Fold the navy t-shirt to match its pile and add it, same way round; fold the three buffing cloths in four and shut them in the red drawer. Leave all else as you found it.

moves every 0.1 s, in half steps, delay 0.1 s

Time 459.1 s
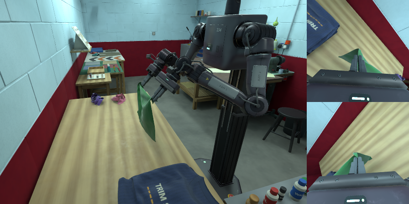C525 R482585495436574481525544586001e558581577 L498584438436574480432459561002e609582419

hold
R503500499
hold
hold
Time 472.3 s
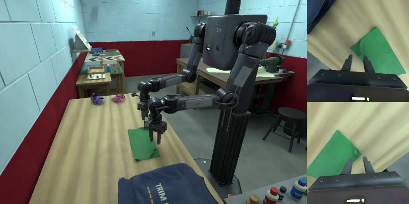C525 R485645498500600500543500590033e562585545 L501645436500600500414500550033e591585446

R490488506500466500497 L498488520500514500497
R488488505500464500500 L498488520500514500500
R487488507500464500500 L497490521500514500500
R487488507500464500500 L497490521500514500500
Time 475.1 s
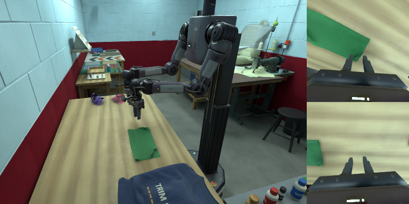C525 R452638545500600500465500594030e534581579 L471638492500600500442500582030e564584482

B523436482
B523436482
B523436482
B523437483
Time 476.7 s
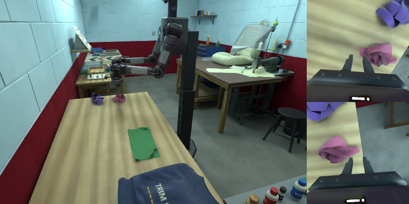C525 R412638649500600499481501598030e498581670 L422638593500600499456501590030e511584570

hold
hold
hold
hold
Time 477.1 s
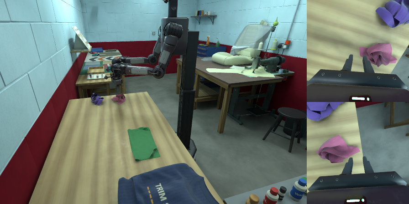C525 R413638648500600500481500598030e498581671 L423638592500600500456500590030e511584571

hold
hold
hold
hold
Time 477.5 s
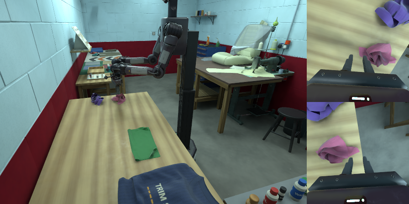C525 R412638649500600500481500598030e498581671 L422638593500600500456500590030e511584571

R502500499500500500495 L502498501500502500497
R504504499500498500500 L501498502500504500500
R504508499500496500500 L501500504500508500500
R506512500500496500500 L501500504500514500500
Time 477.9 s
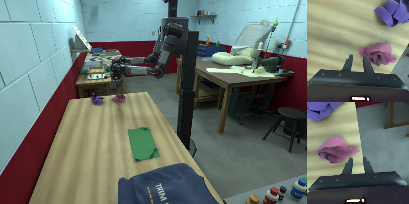C525 R413639648500600500480500598028e498581672 L422638593500600500458500591030e511584571

R506516500500494500500 L501502504500518500500
R509520498500494500500 L500504506500520500500
R509522496500494500500 L500506506500522500500
R509524496500492500500 L500508508502524501500
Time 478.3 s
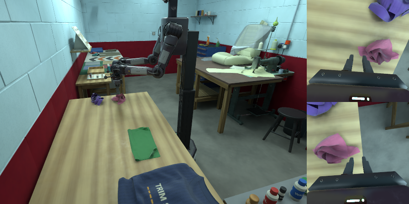C525 R414643648500600500476500597025e498581673 L422639595500600500472501596027e510584571

R507522498500492500500 L500512506502524501500
R507522498500492500500 L500514506500524500500
R506522500500492500500 L500518506500524500500
R504522499499492502500 L501518504500524500500
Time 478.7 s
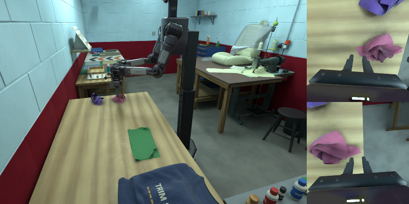C525 R415649648500600500470500595025e498581674 L421642596500600500490500599027e509583571

R505524497499492502500 L501520504500524500500
R505524497500492500500 L501522504499522502500
R502522499 L503524505499522502500
R502522501 L501526504502524501500
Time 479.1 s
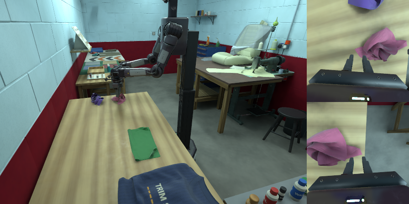C525 R416654647500600500464500593025e497581676 L421647597500600500508500600027e507583571

R502522499 L501526502502524501500
R502522499 L503528503500522500500
R502522499 L503534503500516500500
R502522499 L501540502500508500500
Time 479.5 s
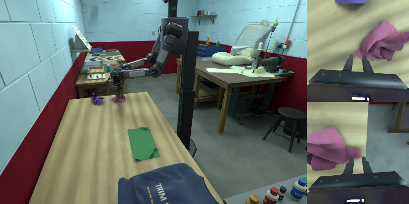C525 R415660647500600500464500593025e495580677 L421654598500600500525500597027e506582570

R502518501 L501542502
R502514501 L504538501
R502508499 L504526501
R502504499 L502516501
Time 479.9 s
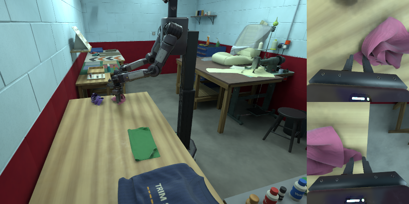C525 R415664647500600500464500593025e494579677 L421663599500600500527500596027e503581570

L502506501
L504500501500502500500
hold
L502498499
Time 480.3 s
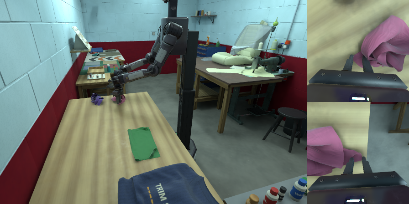C525 R415665647500600500464500593025e494579677 L421665599500600500527500596027e502581570

hold
R506498502
R508498502
R508498502
hold
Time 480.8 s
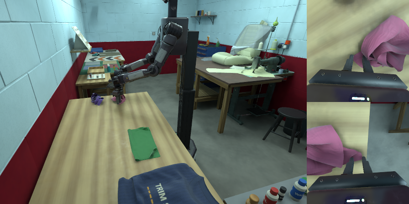C525 R416665647500600500464500593025e494579677 L421665599500600500528500596027e502581570

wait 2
R502500501 L502500501
R502502499 L502502501
R502504499 L502502501
R502504501 L502504499
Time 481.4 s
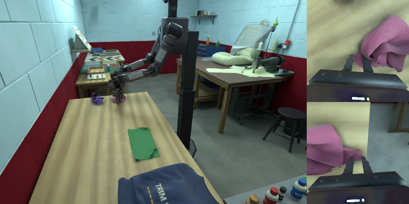C525 R416665647500600500464500593025e494579677 L421665599500600500527500596027e502580570

R502506501
hold
hold
R502504501 L502504499
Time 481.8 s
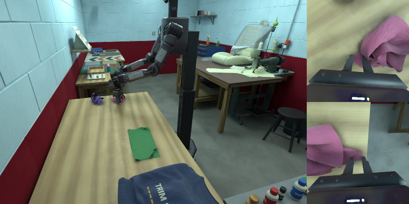C525 R416665647500600500464500593025e494579677 L421665599500600500528500596027e501580570

L502506499
hold
R504504499500500500490 L502504499500500500490
R504504499500500500490 L502504499500500500490
R502504501502500501490 L502502499498498499490
hold
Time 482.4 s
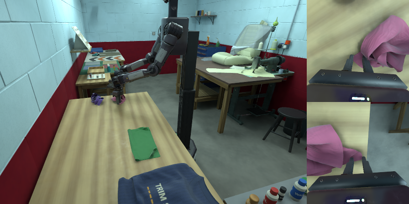C525 R416665647500600500464500593025e494579677 L421665599500600501528499596027e501580570

R504504501500500500497 L502504499498500501490
hold
L505504497500500500500
hold
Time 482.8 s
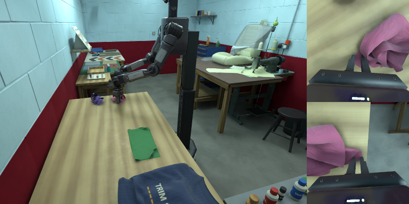C525 R416665647499600500464500593013e494579677 L421665599500600500527500596018e501580570

hold
hold
L503506497
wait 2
L503504497
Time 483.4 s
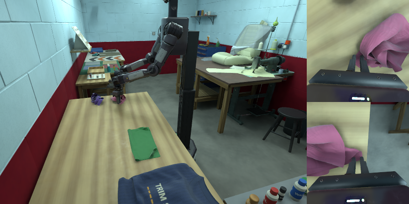C525 R416665647499600500464500593013e494579677 L421665599500600501528499596012e501580570

R506502502501500498493 L503504497498500499494
R506502502501500498493 L503504497498500499494
R504502501500500500494 L505502497498500499494
hold
L505504497500498500495
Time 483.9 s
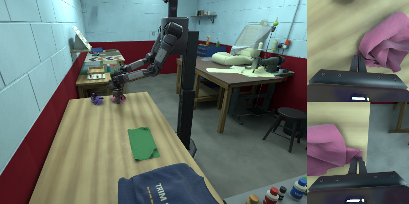C525 R416665647500600500464500593002e494579677 L421665599500600501528499596002e501580570

R504502499501500498495
L505504497498500499500
hold
hold
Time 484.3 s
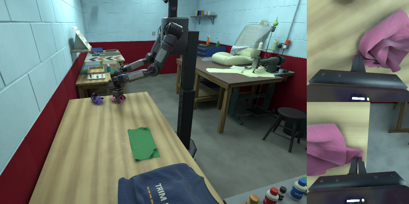C525 R416665647500600500465500593004e494579677 L421665599500600500527500596000e501580570

hold
hold
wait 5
R504496501 L503498497
R504490501500498500538 L503490497500500500538
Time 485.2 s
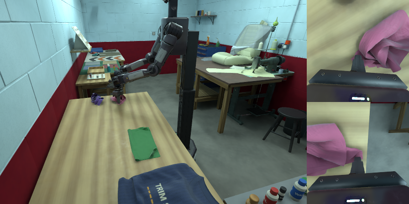C525 R416665647500600500465500593000e494579677 L421665599500600500527500596000e501580570

R504482499 L503482497
R504476499 L504478499
R504476499 L504478499
R504480501 L502480501
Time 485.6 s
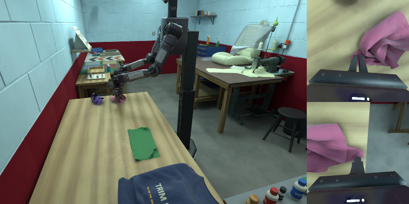C525 R416662647500600500464500593000e495580677 L421662599500600500527500596013e503581569

R502488501 L502486501
R501492498 L502492501
hold
hold
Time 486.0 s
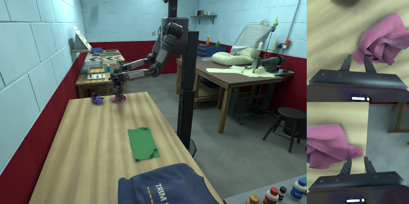C525 R416659647500600500464500593038e496580677 L421659599500600500527500596038e504582570

hold
R502498499 L504498501500498500500
R500500494500496500500 L505498505500494500500
R497500489500490500500 L506500508502490501500
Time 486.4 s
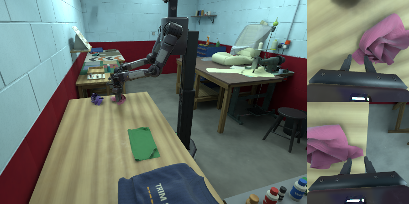C525 R416659647500600500463500593038e496580677 L421659599500600500526500597038e504582570

R495500488498488499500 L506502508502488501500
R496500491498488499500 L506502508502488499500
R498502493498488499500 L504504507502488499500
R501510496498490499500 L503512503500490500500
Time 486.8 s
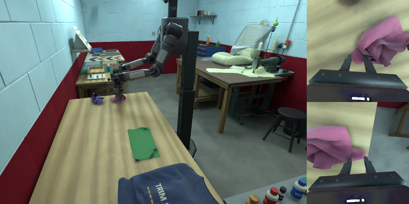C525 R415660645501600499455501589038e493579676 L422660601501600502518498598038e505582571

R502518499 L502516501500494500500
R502518501500498500500 L502518499
R502516501 L502516499
L502510501
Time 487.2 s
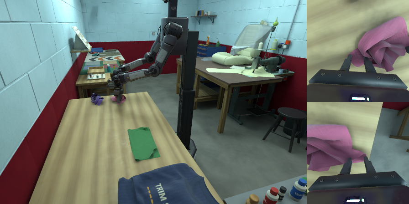C525 R414664644501600498452502588038e491577676 L422664601501600502514498599038e504581572

hold
L502498499
R504500501
hold
L502502499
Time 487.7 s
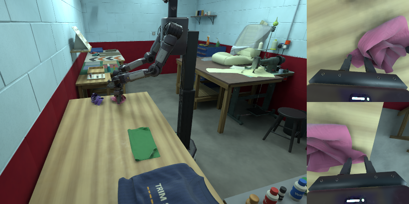C525 R415664644501600498452502588038e491577676 L422664601501600502514498599038e503581572

R502500499
L502504501
R502500501
R502500501
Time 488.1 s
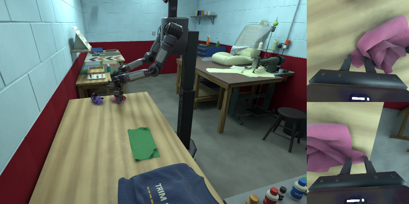C525 R415665644501600498452502588038e491577676 L422665601501600502514497599038e503581572

R502502501
hold
L502504499
R502502501
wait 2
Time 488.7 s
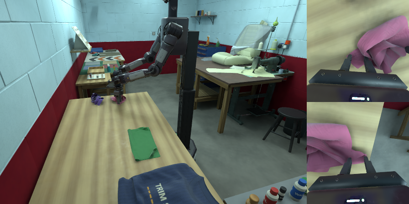C525 R415665644501600498452502588038e490577676 L422665601501600503514497599038e503581572

R502502501500500500490 L502504499499500502490
hold
L502502499498500499500
hold
hold
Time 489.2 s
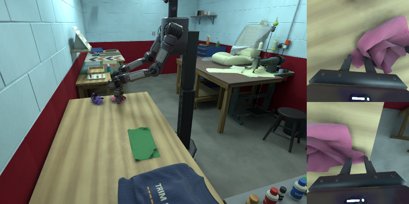C525 R414665644501600498452503588038e490577675 L422665601500600503514497599038e503581572

R504502501502500501497 L504504499500500500497
hold
hold
R504504501500500500490 L503504497498500499490
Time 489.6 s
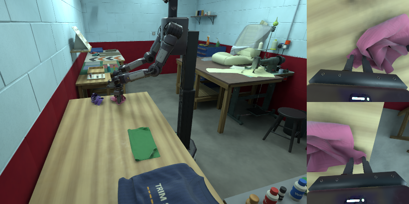C525 R414665644501600498452502587026e490577675 L422665602500600503514497599025e503581572

hold
hold
hold
R504504501502500501492 L502504499498500499492
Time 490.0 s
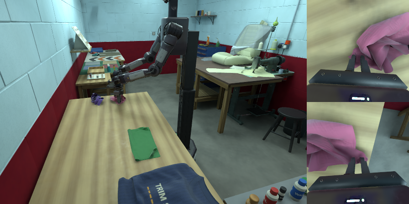C525 R414665644501600498452503587016e490577675 L422665601500600503514497599016e503581572

R504504501502500501492 L504504499498500499492
R503504503500500500495 L505504497500500500495
hold
hold
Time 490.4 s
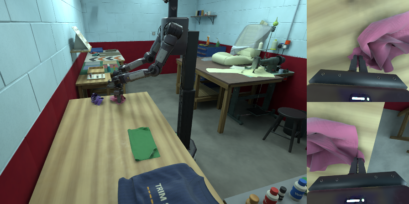C525 R414665644501600498451502587002e490577675 L422665601500600503514497599006e503581572

R506502502
hold
R504504501
hold
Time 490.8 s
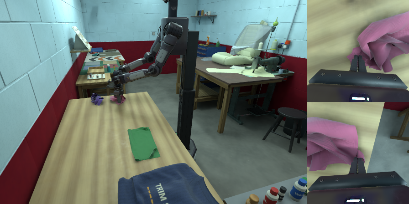C525 R414665644501600497451503587002e491577676 L422665602500600503514497599000e503581572

L503504497
hold
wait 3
L502494499
L503486497498500499536
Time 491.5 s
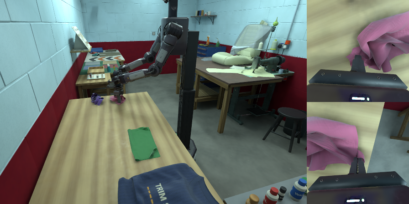C525 R414665644501600497451503587002e490577676 L422665601500600503514497599000e503581572

L503480497
L502476494
L503478490
L502482486
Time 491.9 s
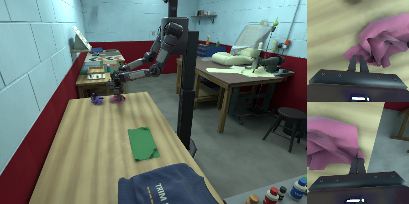C525 R414665644501600498451503587002e490577676 L422660600501600502514498599018e505582571

L501488488
L501494490
hold
L502498499
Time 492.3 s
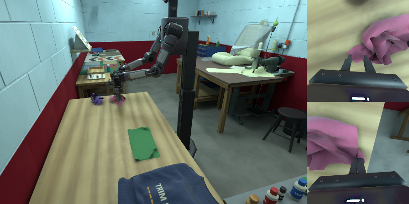C525 R414665644501600498451502587002e490577676 L422658598501600502514498599036e506582570

hold
hold
L500500500502496501500
L499500498502494501500
L497502495502492501500
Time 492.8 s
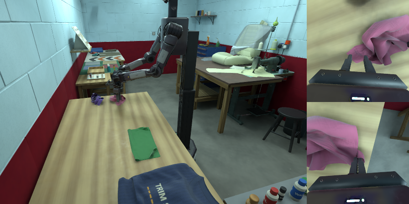C525 R414665644501600498451503587002e490577676 L422658598500600503512497599036e506582571

L498502493504490501500
L497504495504488499500
L499508496504488499500
L499512498504492501500
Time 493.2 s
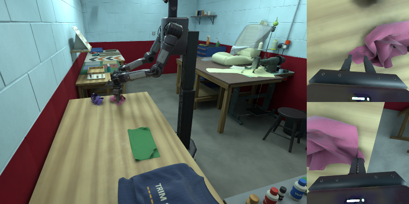C525 R414665644501600498451502587002e490577676 L421659597500600506505494600036e506582571

L502518501504496501500
L502518501504498501500
L500514500
L500508500
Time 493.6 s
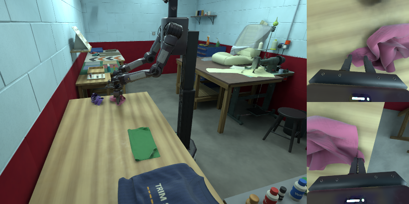C525 R414665644501600498451503587002e490577676 L421663596500600509501491600036e506582571

hold
L502498501
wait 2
L502502499
L502504499
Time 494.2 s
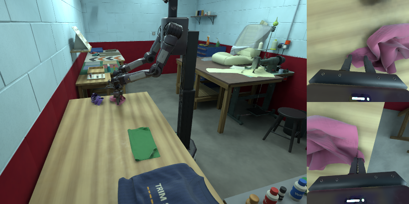C525 R414665644501600498451503587002e490577676 L421664597499600509501491600036e505582571

L502504501
L502504501
L502506501
hold
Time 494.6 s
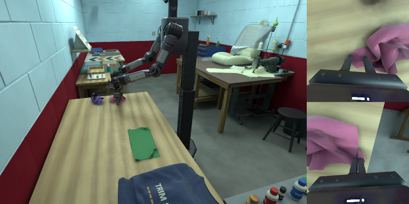C525 R414665644501600498451502587002e490577676 L421665597499600508501492600036e505582571

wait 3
L504504501
hold
hold
L502504501502500499490
hold
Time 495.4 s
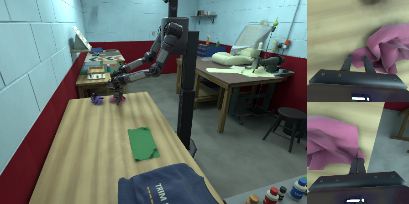C525 R414665644501600498451502587002e490577676 L421665597500600508501492600036e505582571

hold
L504504499500500500500
hold
L504502501
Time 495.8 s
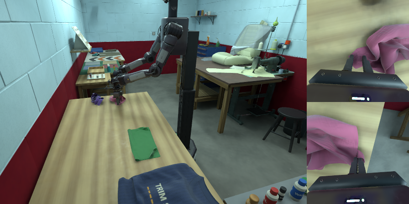C525 R414665644501600498451502587002e490577676 L421665596500600508501492600026e504582572

hold
L504504501
L504504501500500500490
hold
L504504499
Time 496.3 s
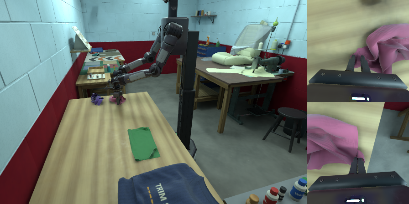C525 R414665644501600498451502587002e490577676 L420665597500600508501492600016e504582572

hold
L504506499500500500492
L504504499500500500492
L506504500500500500495
hold
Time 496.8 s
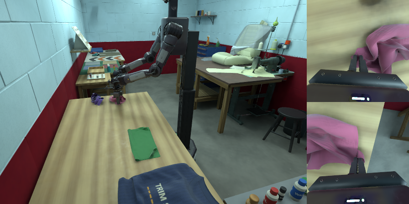C525 R414665644501600497451503587002e490577676 L420665597499600509501491600007e504582572

L505506497
hold
hold
L505504497
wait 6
L505506497
hold
hold
L505504497
hold
hold
hold
hold
hold
L505506497
hold
hold
L505504497
hold
hold
hold
hold
hold
L504506499
hold
L505504497
hold
hold
hold
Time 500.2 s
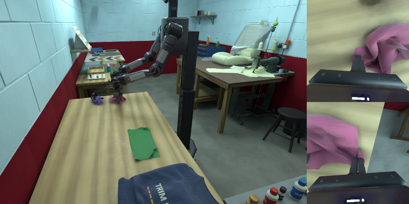C525 R414665644501600497451503587002e490577676 L420665597499600509501491600000e505582572

hold
hold
hold
hold
hold
L505506497
hold
L505504497
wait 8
L505502497
L505500497500500500507
R504502501502500501500 L505492495
R504498501501500502500 L506484493498498499509
R504492501503502505500 L506474491
R504486499 L509468490499496502512
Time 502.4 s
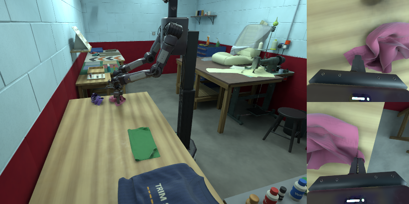C525 R414665644500600498451502587002e491577676 L421663596499600509500491600000e506582571

R505478495500500506500 L510466486501496502500
R504472493498500508500 L510466484505496503506
R505464491493504511500 L511464482511496505500
R503456488488506513500 L511466482515496506500
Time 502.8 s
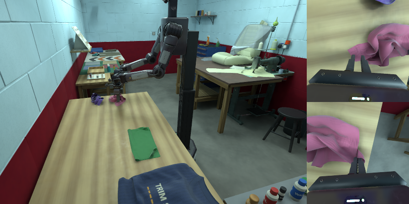C525 R415661643496600498452499588002e495580678 L422656593497599510498490599018e512585571

R504470493491504510500 L509478488509496505500
L505494495e497500495
R500496500 L501498498502500501505e489498489
R500470492494502507500 L506486487507498504500
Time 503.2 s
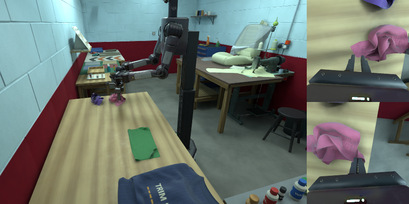C525 R415655642489599493454501589002e501582679 L424651591494598517496483598018e516586573

R505440483489506511500 L513470476515496506500
R509450488491504510500 L517474482511496505500e512500516
Le494500492
L502500499e483500479
